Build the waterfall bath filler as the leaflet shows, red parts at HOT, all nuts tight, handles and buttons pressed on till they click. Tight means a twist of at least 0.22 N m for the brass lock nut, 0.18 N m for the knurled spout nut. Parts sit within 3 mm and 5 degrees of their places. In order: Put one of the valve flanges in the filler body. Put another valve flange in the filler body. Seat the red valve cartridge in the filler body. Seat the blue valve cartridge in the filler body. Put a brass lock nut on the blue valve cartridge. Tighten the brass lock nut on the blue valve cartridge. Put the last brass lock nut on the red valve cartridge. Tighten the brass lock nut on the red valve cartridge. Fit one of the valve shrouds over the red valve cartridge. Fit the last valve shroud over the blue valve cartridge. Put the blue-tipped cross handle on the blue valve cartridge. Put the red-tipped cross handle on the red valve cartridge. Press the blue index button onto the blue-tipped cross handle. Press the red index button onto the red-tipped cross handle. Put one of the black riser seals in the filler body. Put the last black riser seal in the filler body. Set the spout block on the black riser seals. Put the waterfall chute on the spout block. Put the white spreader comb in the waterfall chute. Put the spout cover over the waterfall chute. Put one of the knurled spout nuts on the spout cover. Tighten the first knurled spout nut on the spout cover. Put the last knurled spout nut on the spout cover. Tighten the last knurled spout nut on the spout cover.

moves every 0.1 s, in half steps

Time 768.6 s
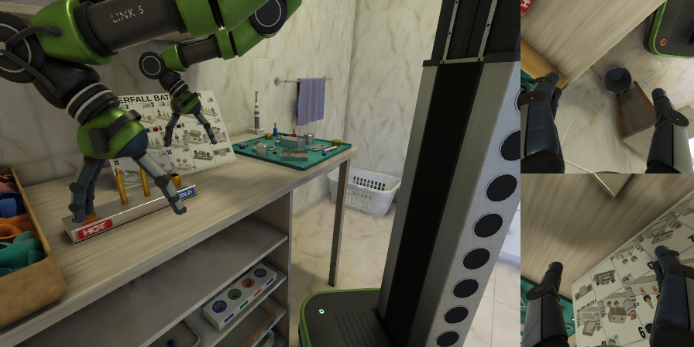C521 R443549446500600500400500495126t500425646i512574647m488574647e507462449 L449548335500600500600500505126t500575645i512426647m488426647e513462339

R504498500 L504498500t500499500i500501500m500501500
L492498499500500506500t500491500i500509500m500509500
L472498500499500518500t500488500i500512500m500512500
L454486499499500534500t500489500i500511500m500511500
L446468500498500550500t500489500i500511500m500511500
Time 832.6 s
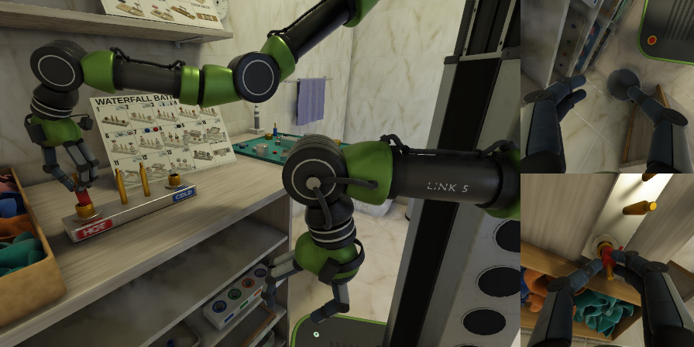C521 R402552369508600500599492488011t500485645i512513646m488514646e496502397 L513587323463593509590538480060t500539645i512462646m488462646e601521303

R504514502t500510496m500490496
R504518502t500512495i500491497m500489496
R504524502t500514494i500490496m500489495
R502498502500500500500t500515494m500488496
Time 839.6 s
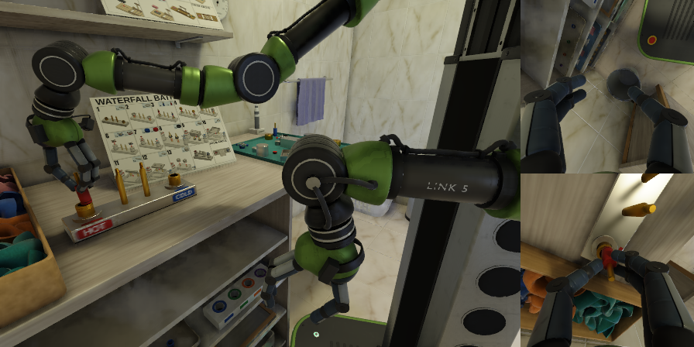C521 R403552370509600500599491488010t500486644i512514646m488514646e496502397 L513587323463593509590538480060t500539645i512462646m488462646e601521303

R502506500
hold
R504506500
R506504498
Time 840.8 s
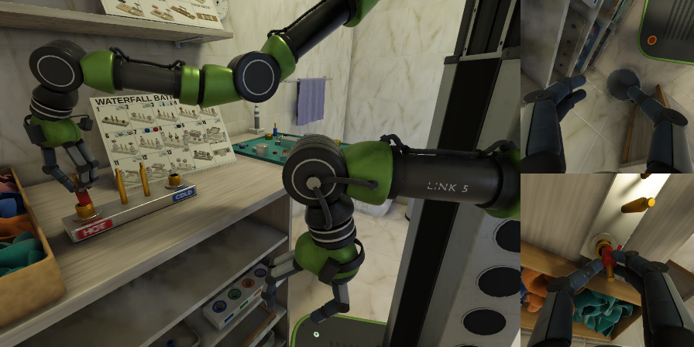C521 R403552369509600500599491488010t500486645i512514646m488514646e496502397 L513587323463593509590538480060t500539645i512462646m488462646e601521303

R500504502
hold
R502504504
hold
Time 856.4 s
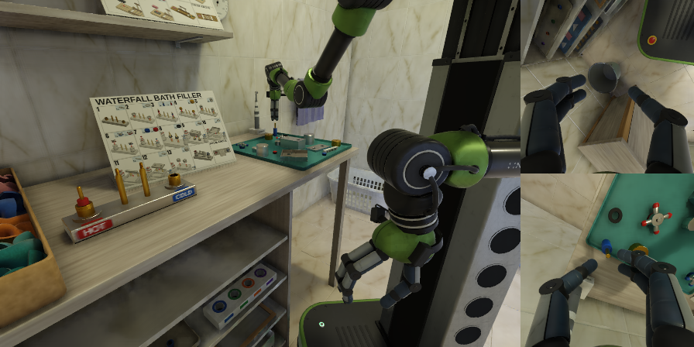C521 R519553588499600493487493401028t500477645i512522647m488523647e547518496 L543587327462593498593538504060t500539645i512462646m488462646e634521331

hold
hold
hold
hold
R502510498502498500500
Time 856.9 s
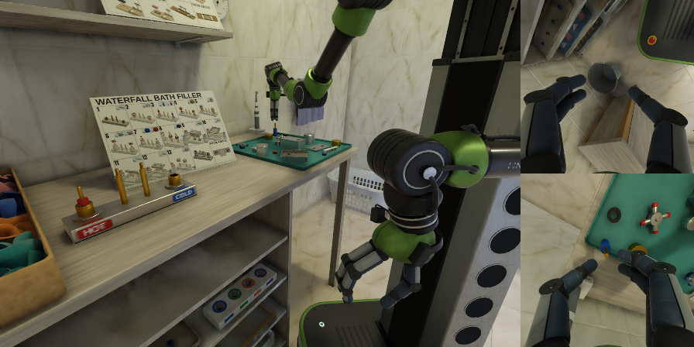C521 R518553587499600493487493401028t500477645i512522647m488523647e547519496 L543587327462593498593538504060t500539645i512462646m488462646e634521331

R502524498
R502544498
R502554498
R502556498
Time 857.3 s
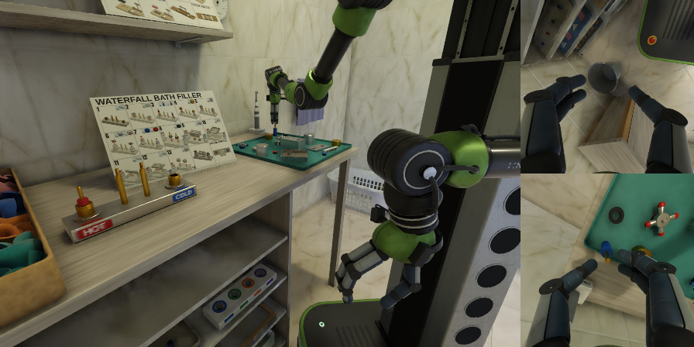C521 R519559587499600494488494401028t500477645i512522647m488523647e548520494 L543587327462593498593538504060t500539645i512462646m488462646e634521331

R502550498
R502536498
R500522498
hold
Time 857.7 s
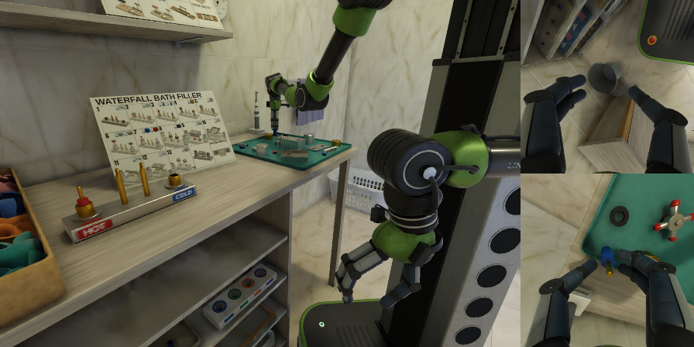C521 R519566587499600494488494401028t500477645i512522647m488523647e548521493 L543587327462593498593538504060t500539645i512462646m488462646e634521331

hold
hold
hold
Rt500504500i500495500m500494500
hold
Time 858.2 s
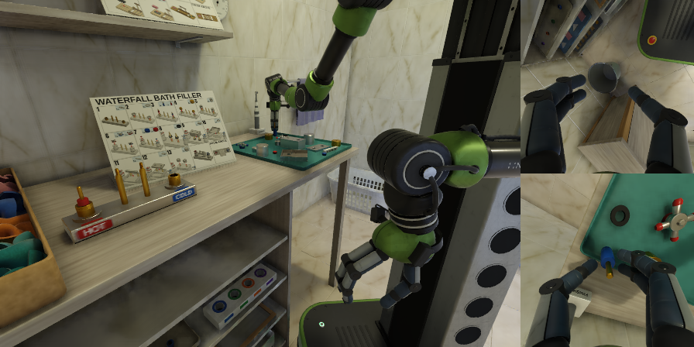C521 R519566587499600494488494401026t500478645i512521647m488521647e548521493 L543587327462593498593538504060t500539645i512462646m488462646e634521331

Rt500504500i500495500
Rt500504501i500495500m500494500
Rt500504500i500495500m500494500
Rt500505500i500495500m500494500
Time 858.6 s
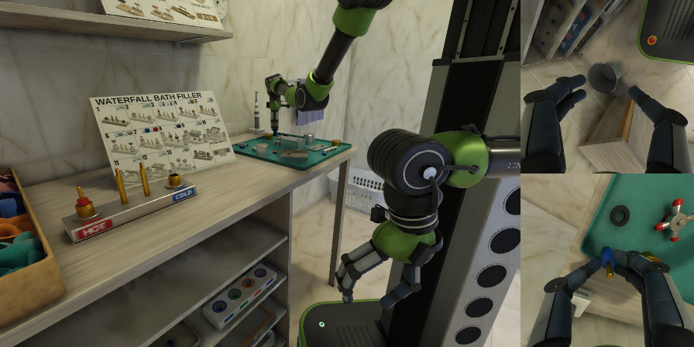C521 R519566587499600494488494401015t500483646i512515647m488514647e548521493 L543587327462593498593538504060t500539645i512462646m488462646e634521331

Rt500501500i500498500m500497500
Rt500506498i500496498m500495498
Rt500512495i500491496m500491496
Rt500517492i500488495m500488494
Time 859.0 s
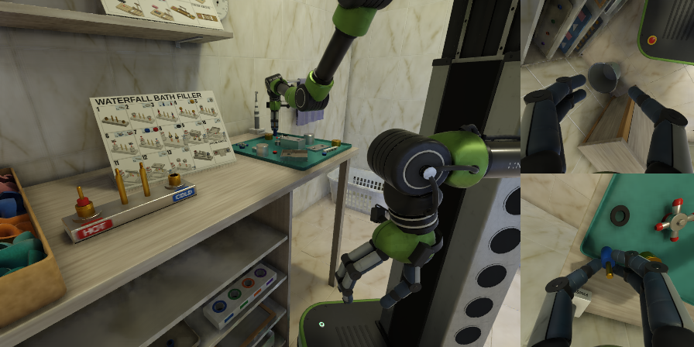C521 R519566587499600494488494401011t500485645i512514646m488512647e548521493 L543587327462593498593538504060t500539645i512462646m488462646e634521331

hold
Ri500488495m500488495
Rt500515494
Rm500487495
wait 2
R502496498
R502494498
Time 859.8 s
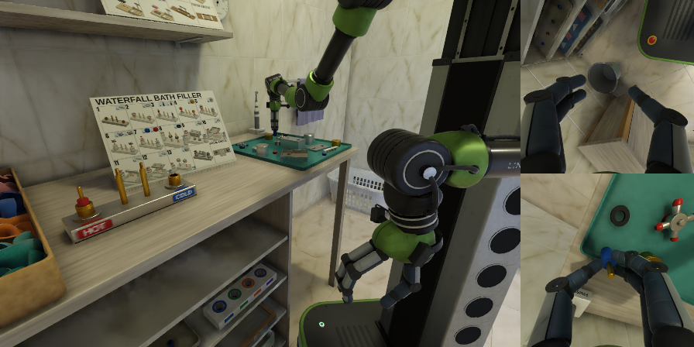C521 R519566587499600494488494401010t500486645i512514646m488512646e548521493 L543587327462593498593538504060t500539645i512462646m488462646e634521331

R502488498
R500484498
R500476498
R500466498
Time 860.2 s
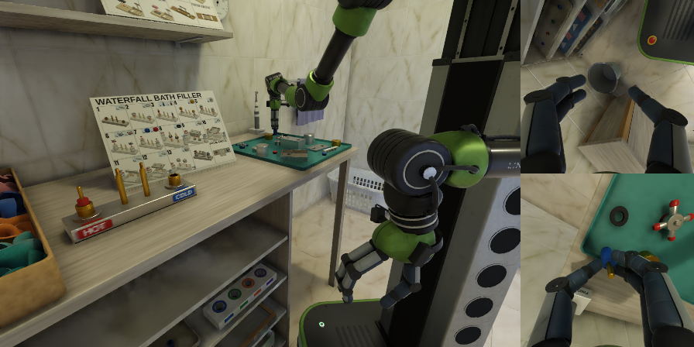C521 R519564587499600494488494401010t500486645i512514646m488512646e548521493 L543587327462593498593538504060t500539645i512462646m488462646e634521331

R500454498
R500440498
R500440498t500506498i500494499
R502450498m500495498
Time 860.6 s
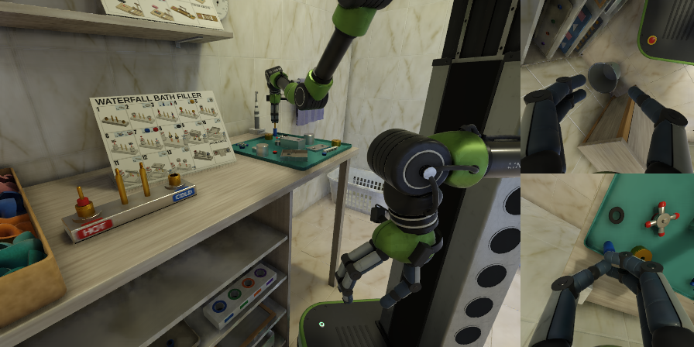C521 R519556587499600495488494401000t500497640i512505643m488503643e548520495 L543587327462593498593538504060t500539645i512462646m488462646e634521331

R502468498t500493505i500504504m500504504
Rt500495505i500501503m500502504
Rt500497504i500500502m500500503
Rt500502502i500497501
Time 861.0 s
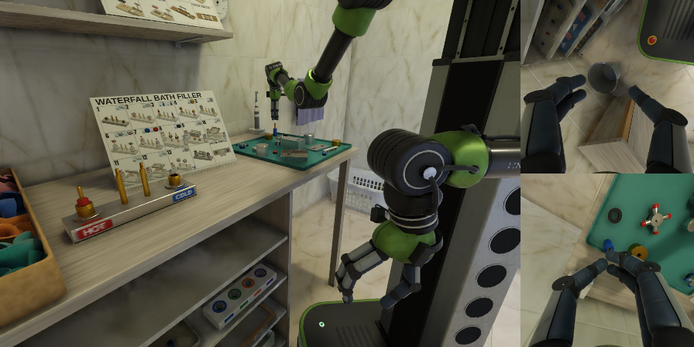C521 R519553587499600494488494401000t500492645i512506647m488506647e547519495 L543587327462593498593538504060t500539645i512462646m488462646e634521331

Rt500503499i500497499m500496499
Rt500500499i500501499m500500499
Rt500492499i500509499m500509499
Rt500485500i500516500m500515499
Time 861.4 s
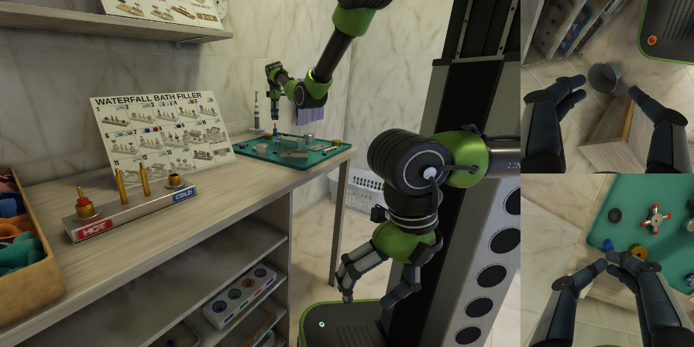C521 R519553587499600494488494401002t500490645i512509646m488508646e547519495 L543587327462593498593538504060t500539645i512462646m488462646e634521331

Rt500485501i500516501m500516501
Rm500511501
hold
Rm500503500
hold
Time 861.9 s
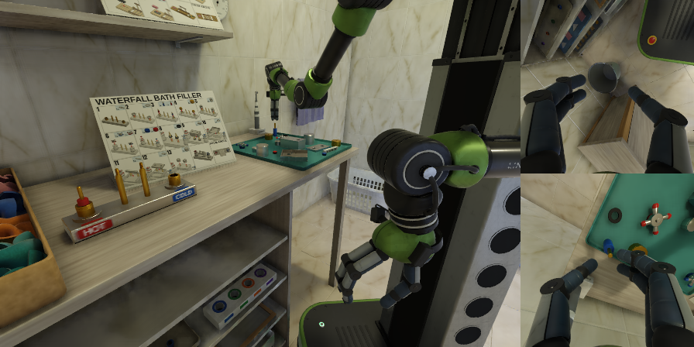C521 R519553587499600494488494401028t500477646i512522647m488522647e547519495 L543587327462593498593538504060t500539645i512462646m488462646e634521331

hold
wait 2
R500510494
R499524490
R499546490
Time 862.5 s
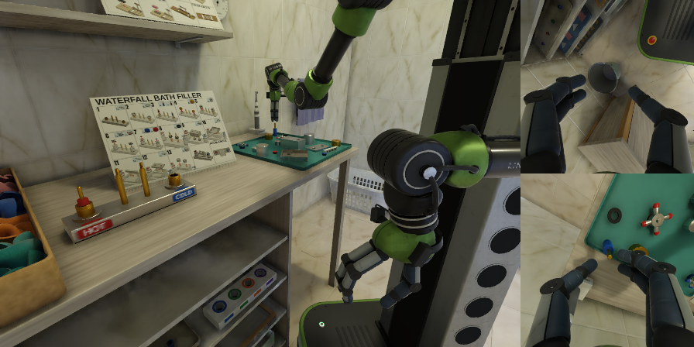C521 R519555587499600494488494401028t500477646i512522647m488522647e548519495 L543587327462593498593538504060t500539645i512462646m488462646e634521331

R501558492
R502562494
R502554496
R502538498
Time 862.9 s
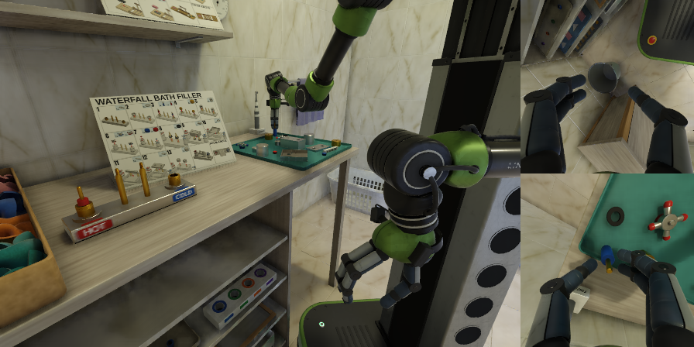C521 R519564586499600494488494401028t500477646i512522647m488522647e548521493 L543587327462593498593538504060t500539645i512462646m488462646e634521331

R500524498
hold
hold
hold
hold
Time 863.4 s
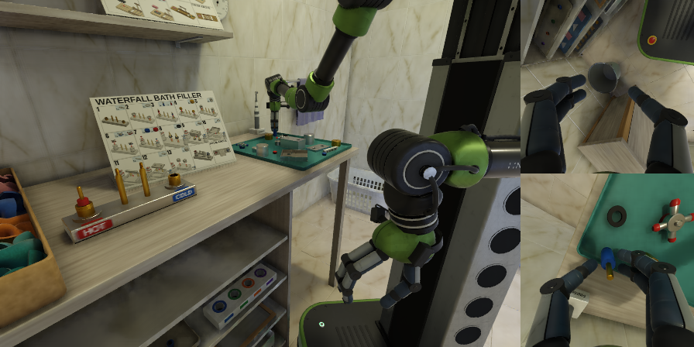C521 R519567586499600494488494401028t500477646i512522647m488522647e548522492 L543587327462593498593538504060t500539645i512462646m488462646e634521331

Rt500505500i500495500m500495500
Rt500506500
Rt500506500i500495500m500495500
Rt500506500i500495500m500494500
